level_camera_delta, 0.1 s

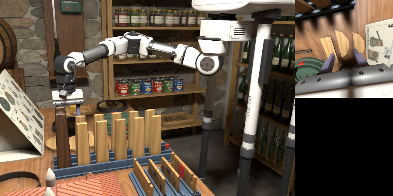R -302 393 986, 0 100 0, -94 0 -35, 58. Base. Camera 502, 0 29 96, 100 -2 0

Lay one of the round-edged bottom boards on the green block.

R499522500500501500500 B500500500
